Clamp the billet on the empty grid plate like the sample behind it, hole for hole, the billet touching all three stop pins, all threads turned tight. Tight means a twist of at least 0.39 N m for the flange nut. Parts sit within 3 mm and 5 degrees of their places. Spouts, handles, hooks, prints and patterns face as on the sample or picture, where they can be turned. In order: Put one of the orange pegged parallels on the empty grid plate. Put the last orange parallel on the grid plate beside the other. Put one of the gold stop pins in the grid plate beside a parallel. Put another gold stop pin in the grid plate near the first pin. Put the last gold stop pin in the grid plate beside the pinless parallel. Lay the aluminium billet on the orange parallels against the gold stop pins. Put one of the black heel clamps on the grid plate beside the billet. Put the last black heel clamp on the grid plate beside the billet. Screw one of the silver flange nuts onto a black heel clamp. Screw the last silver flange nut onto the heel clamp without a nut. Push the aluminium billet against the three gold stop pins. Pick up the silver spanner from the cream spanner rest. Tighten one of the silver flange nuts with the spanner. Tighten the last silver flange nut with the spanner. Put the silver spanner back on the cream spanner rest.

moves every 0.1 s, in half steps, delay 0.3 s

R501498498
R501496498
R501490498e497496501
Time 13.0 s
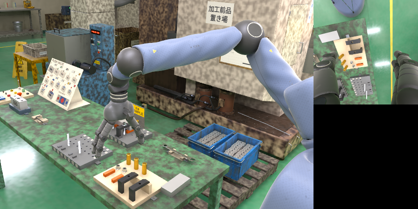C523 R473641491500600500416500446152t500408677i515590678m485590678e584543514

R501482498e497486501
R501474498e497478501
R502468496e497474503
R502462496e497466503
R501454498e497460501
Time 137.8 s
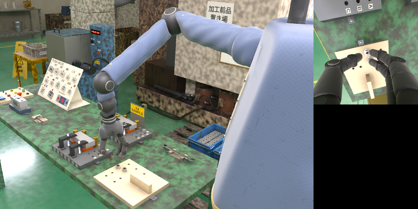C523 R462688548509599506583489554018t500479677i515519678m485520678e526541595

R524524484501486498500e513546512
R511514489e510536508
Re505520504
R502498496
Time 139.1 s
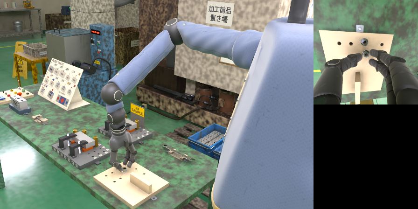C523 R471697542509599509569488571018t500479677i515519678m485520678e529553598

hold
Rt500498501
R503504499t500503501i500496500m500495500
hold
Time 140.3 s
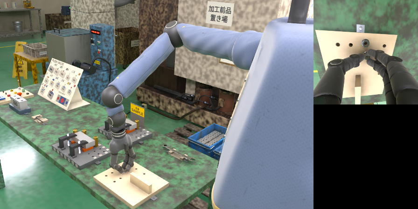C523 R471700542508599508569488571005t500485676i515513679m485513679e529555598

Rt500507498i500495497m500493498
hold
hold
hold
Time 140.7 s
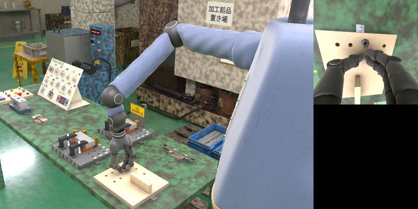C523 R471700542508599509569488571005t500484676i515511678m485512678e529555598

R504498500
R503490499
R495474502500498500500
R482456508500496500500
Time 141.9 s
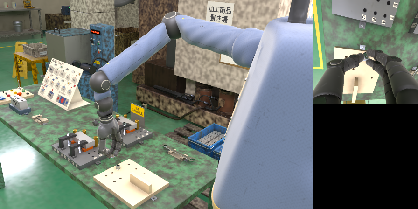C523 R454686554508599509558488580004t500485676i515511678m485511678e525545595

R409478560502480501500e451494461
R406480561501480503500e448498457
R406484561501480503500
R406484561501478503500i500496499
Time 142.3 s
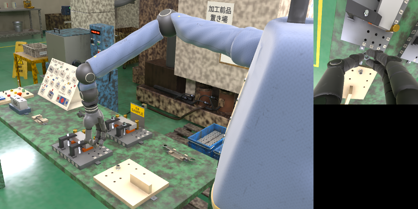C523 R435681567506599510545488588004t500485676i515511678m485511678e519542590

R409490560502478501500
R411492561502480501500
R417498555503482503500
R429504547503486503500
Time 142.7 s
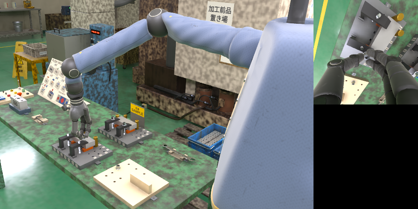C523 R415678580505599510532489594004t500485676i515511678m485511678e508542581

R450508532
R474510515502496501500
R491508505
hold
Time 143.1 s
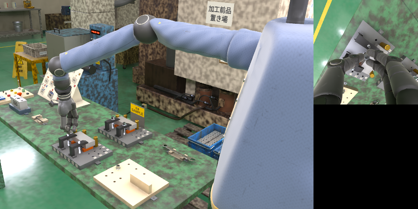C523 R397678592503599511519489597004t500485676i515511678m485511678e496548568

hold
hold
hold
hold
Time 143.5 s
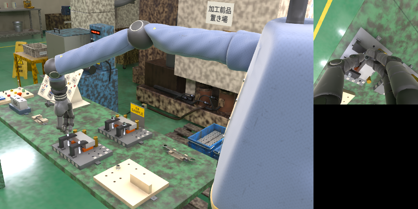C523 R393680595503599511517488598004t500485676i515511678m485511678e492551564

hold
hold
R505496498
hold
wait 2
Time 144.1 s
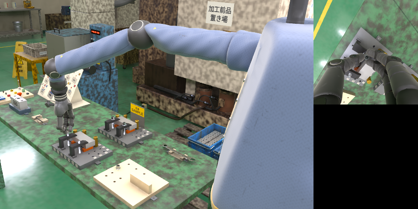C523 R393680595503599512517488598004t500485676i515511678m485511678e492551564

R505502498
R509506499
R509510499
R505510498
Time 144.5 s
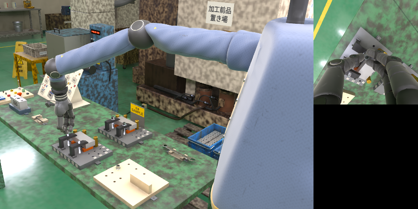C523 R393680595503599512517488598004t500485676i515511678m485511678e492551564

R503512497
R502510496502504501500
R502504496502516501500
R502502496500534500500
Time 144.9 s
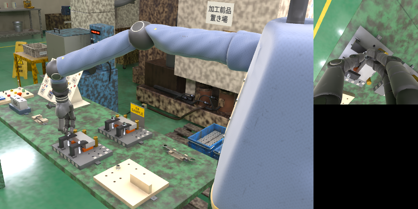C523 R394683595503599512517488598004t500485676i515511678m485511678e493552565

R501502498500562500500
R498500499500588500500
R498500499500600500500
R500502500502602501500e447580407
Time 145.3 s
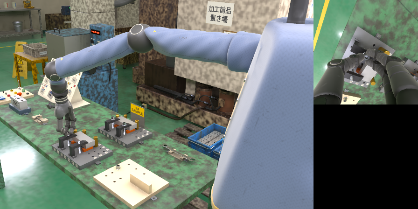C523 R394683595504599511534488593003t500485676i515511678m485510677e491555563

R502500501503600499500e451570402
R501500503503594499500
R502498501502580501500e483536461
R503498497504562502500e500500500
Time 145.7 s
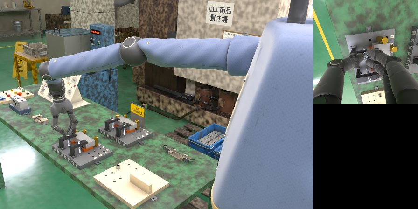C523 R393684596510599505586488550003t500485676i515511678m485510677e485567552

R510498497502538501500t500504499i500492497e501502503
Ri500493497e495524485
hold
Rt500505498
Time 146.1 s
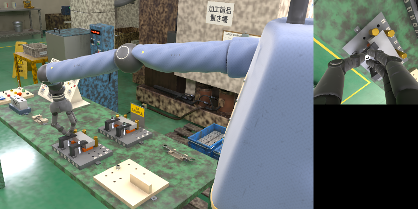C523 R393684596513599500599487501003t500486676i515512679m485512678e480572543

R505498493
R505498493499502502500
hold
hold
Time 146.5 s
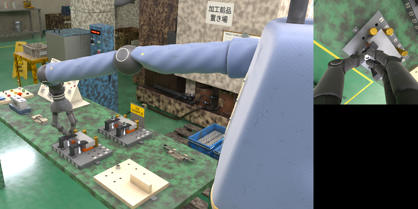C523 R393684596513599499599487497003t500486676i515512678m485511678e480573542

R507498494502508501500e500506500
R506498496503524503500e504502510
R506500496503540503500e510492519
R507500499501552503500e508496516
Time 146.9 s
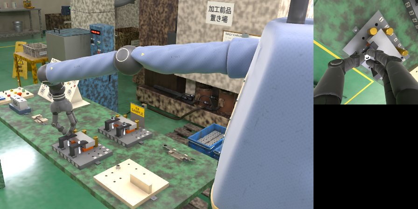C523 R393684596512599499599488496003t500486676i515512678m485511678e480574542

R507500499501562503500e510504513
R507500499503572503500e508514512
R510500497503580503500e512516518
R510500497501586503500e510526508
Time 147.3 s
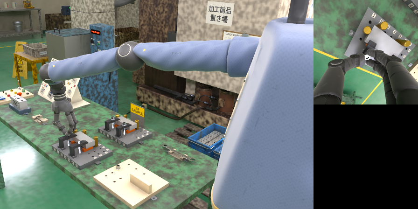C523 R393684596511599497594489467003t500486676i515512678m485512678e482570546

R510500497499590502500e507532503
R510502496502590501500t500504498i500495498e515518521
R510502496502590501500e528506544
R512502496502592501500t500503499m500495499e539506557
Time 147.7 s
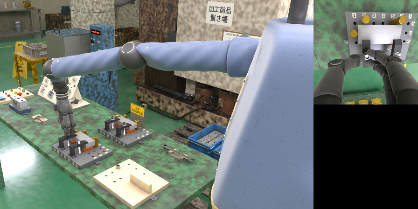C523 R393684597506600493561490421003t500486676i515512678m485512678e484571550

R515504495500594500500e543514558
R513504494500596500500
R513504494500596500500
R512504492500596500500
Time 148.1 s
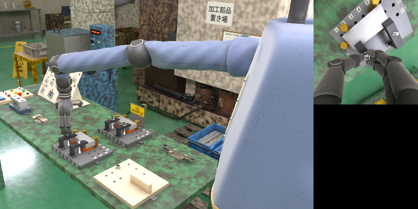C523 R394683597500600491501491400004t500485676i515512678m485511678e491571560

R512504492500598500500
R512506492501598498500
R511506489499596497500
R509506489498596499500
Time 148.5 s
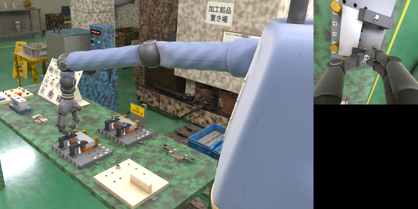C523 R394683597494600493437491423003t500485676i515511678m485511678e502573574

R509506489498596499500e506522502
R509506489499596497500e499522491
R507506488499598497500e488526482
R505506489501600498500i500496499e486530477
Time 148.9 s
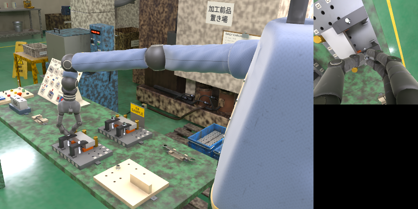C523 R395683596490599498402489481004t500485676i515511678m485512678e509579581

R505506489501602498500e479526472
R505506489499600497500t500502499i500497499m500496499e469522464
R502506490499598497500t500498500i500501499m500500499e463514457
R501506492501584498500t500494501i500505500m500505500e465510460
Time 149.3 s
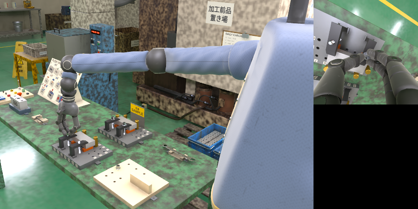C523 R395683596491599505413489548004t500486676i515512678m485512678e511582581

R503506493501562498500t500494501i500506500m500506500
R504504495500534500500i500506500m500505500
R505498498500514500500
R504496500500504500500i500504501
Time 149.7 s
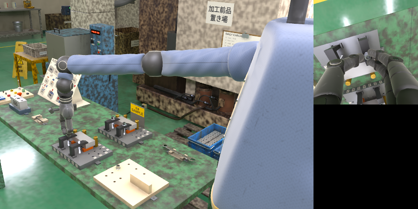C523 R395684595496599509459490591010t500483676i515515678m485516678e506585576

hold
R503496497t500499500i500504501
R503496499500496500500t500497500i500505500m500502500
R502496501500492500500i500503500
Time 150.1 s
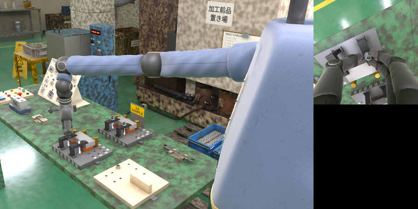C523 R395684595496600509468490594017t500480677i515520678m485519678e505586574

R503496503498474499500i500500499
R504496502498452499500i500498500e496486500
R504496500498440499500e498476506
R503494497498444499500
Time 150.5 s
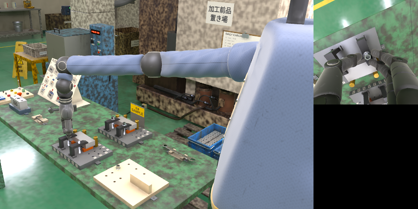C523 R395684595496600509464490593022t500477677i515524678m485521678e505585574

R503494499498448499500
R504496500498450499500
R504496500498450499500
R503496499498452499500
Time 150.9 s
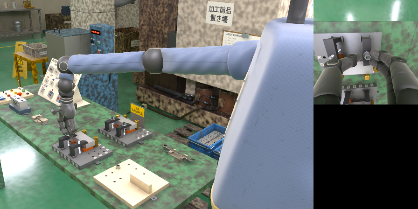C523 R395684596494600506431492572022t500477677i515522678m485521678e507582577

R501494498499452497500
R503496499499450497500
R503496499499450497500
R504496502498452499500
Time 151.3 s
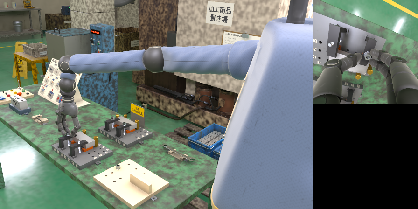C523 R396684596494600503410493543022t500477677i515522678m485521678e507580578

R503496499500452500500
R503496499501450498500
R501496498501450498500
R499494497501452498500
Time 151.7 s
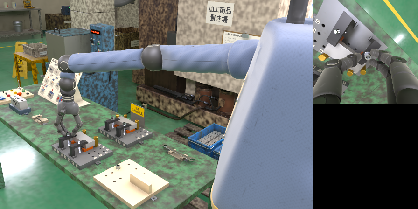C523 R396684597495600500401495509022t500477677i515522678m485521678e506578577

R501494498501452498500
R502496496501450498500
R503496499501450498500
R503496499501450498500
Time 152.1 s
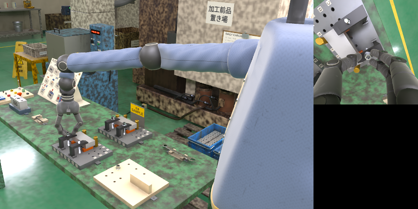C523 R395684597496600499404496473022t500477677i515522678m485521678e504576575

R501494498501452498500
R502496496501452498500
R502496496503452499500
R503496499503450499500
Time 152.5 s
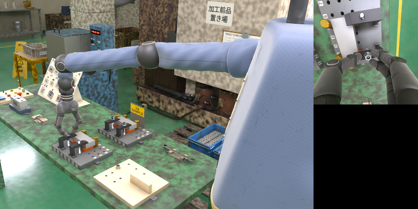C523 R395684598498600498420497441022t500477677i515522678m485521678e501574573

R503496497503450499500
R502496496503450499500
R500496496501440498500
R499494497503420499500
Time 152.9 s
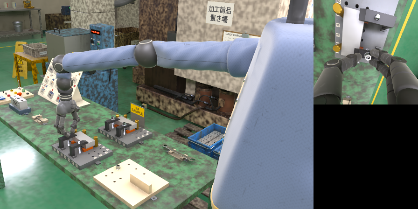C523 R395684598499600499446499416022t500477677i515522678m485521678e498572570

R500494496502406501500e481484484
R503496497500400500500
R502496496500400500500
R500496496500400500500
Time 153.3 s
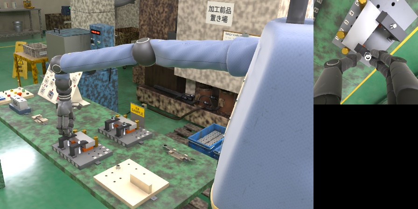C523 R394684598500600501492501400022t500477677i515522678m485521678e496570568

R500496494500402500500
R500496494499402502500
R500496494499400502500
R502496494500400500500
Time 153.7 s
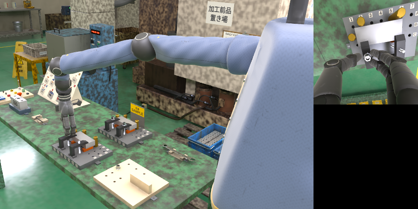C523 R394684598500600501560500420022t500477677i515522678m485521678e495565568

R500494494500426500500
R502496494500464500500
hold
hold
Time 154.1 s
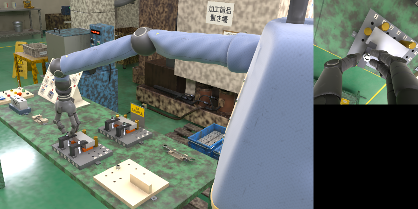C523 R393684597500600500598500478022t500477677i515522678m485521678e495559568

R503498497500496500500
R502498494500462500500
R503496493500424500500t500505500i500496500m500496500
R503494493500404500500t500506500i500495500m500495500e484476481
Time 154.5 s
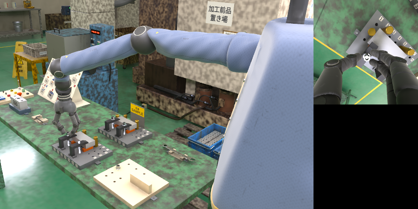C523 R393684597500600500599501487022t500477677i515522678m485521678e495558568

R504496495500402500500t500506500i500495500m500495500e484480481
R504494495499406502500t500506500i500495500m500495500e490498487
R507496494497414501500t500501500i500495500m500495500
R506498496500436500500t500500499i500495500m500495500
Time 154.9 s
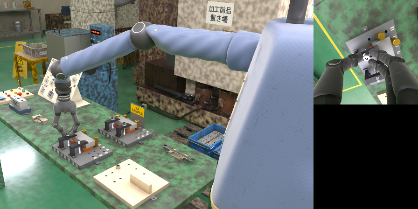C523 R393684596500600500592500539014t500481677i515518678m485518678e494553566

R506502496500460500500i500494500m500499500
R502496496500494500500i500494500m500501500
R501494498500528500500t500501500i500499500m500499500
R501496498502566501500t500505498i500498498m500496499
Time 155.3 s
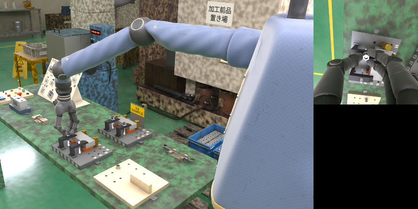C523 R394684596500600500559501581008t500482677i515513678m485512678e493549566

R500498500502594501500t500508497i500496497m500494498
R502498501500608500500t500508497i500496498m500493498
R502498501500610500500t500508497i500495498m500493497
R502498501500610500500t500508497m500492497
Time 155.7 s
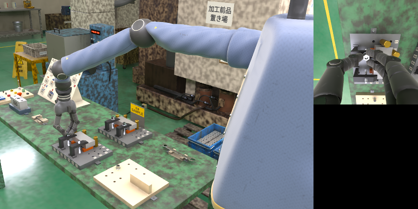C523 R393684596499600500579501561006t500483677i515510678m485513678e494550566

R504498502502610501500
R504498502503610499500
R504496502501612498500
R504498502500610500500e490548483
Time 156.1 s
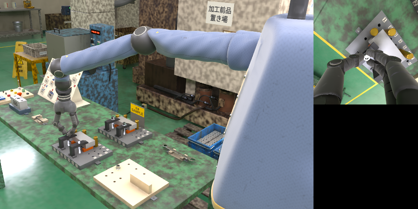C523 R393684596499600500599501487005t500484676i515510678m485513679e495558568

R506498500502610501500
R508498501502610501500
R508496501502612501500
R507496499502610501500
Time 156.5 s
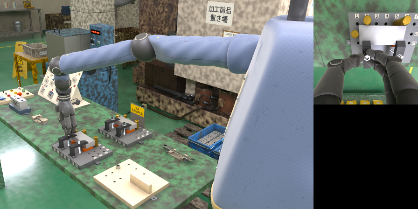C523 R394684597500600500561500420004t500486676i515511678m485514679e495565567

R507496499501610498500t500506498i500492497
R507496499501608498500
R506496496503608499500
R508496497502606501500m500490496
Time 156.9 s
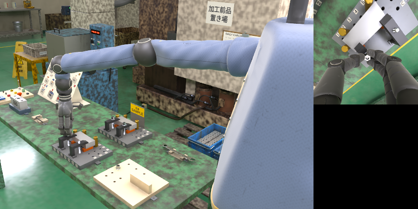C523 R394684597500600500486500401004t500486675i515511678m485514679e497571569

R508496497502606501500i500491496
R507496499503606499500
R506496496503604499500
R504496495502604501500
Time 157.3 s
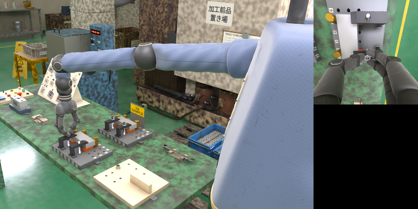C523 R395684597500600500421500439004t500486676i515512679m485514679e498575569

R505496498500606500500
R505496498500606500500
R504496495503604499500
R503496497503604499500t500504499i500496499m500496499
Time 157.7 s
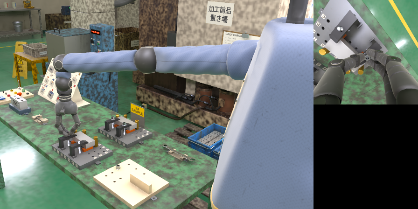C523 R395684596500600500401500510003t500486676i515511678m485513678e498579569

R503496497501602498500t500501500i500501500m500500501e482498475
R505496498500586500500t500499500i500502500m500502500
R505496498502562501500t500497500i500503500m500503500
R505498498503536499500t500496500i500504500m500504500
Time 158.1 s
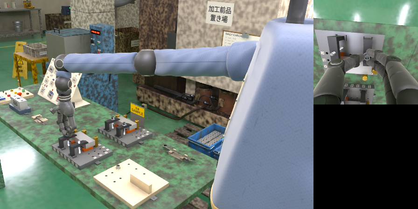C523 R394684596500600499434501575004t500485676i515511679m485513678e498582568

R505498498501516498500t500495500i500508500m500505500
R504496495500504500500t500496500i500508500
Rt500499500i500507499m500502499
Ri500502499
